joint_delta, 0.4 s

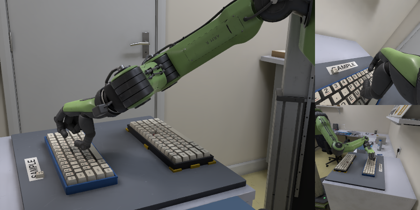R joints 1 56 102 -114 100, 361 -587 65, -5 -33 -94, -26 -91 33, 14, tips 17 27 107, 18 67 108, 6 44 74, -10 40 66. Torso joints 689. Base. Camera 995 -184 364, -92 -28 -28, -30 95 1

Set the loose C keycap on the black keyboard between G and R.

R663443334501522499t500500500i500500500m500500500r500500500 B500500500
